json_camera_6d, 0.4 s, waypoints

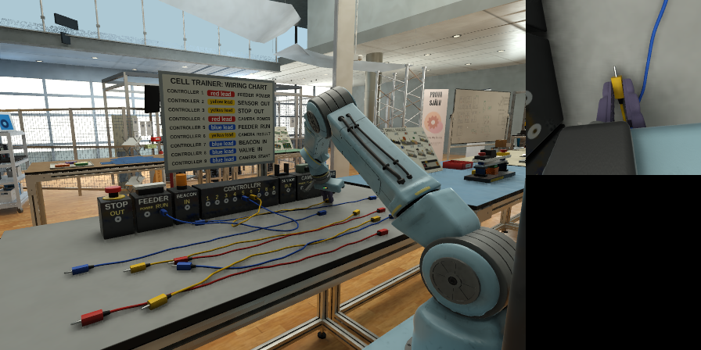R 237 87 1103, 31 82 48, 72 12 -68, 13. Base. Camera 293, -1 -99 -17
{"arm": {"position": [0.237, 0.087, 1.103], "rotation": [0.616, -0.557, 0.556, 0.722, 0.119, -0.681], "gripper": 0.013}, "base": [0.000, 0.000, 0.000]}

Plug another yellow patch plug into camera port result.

{"arm": {"position": [0.237, 0.051, 1.099], "rotation": [0.276, -0.588, 0.760, 0.951, 0.051, -0.306], "gripper": 0.000}, "base": [0.000, 0.000, 0.000]}
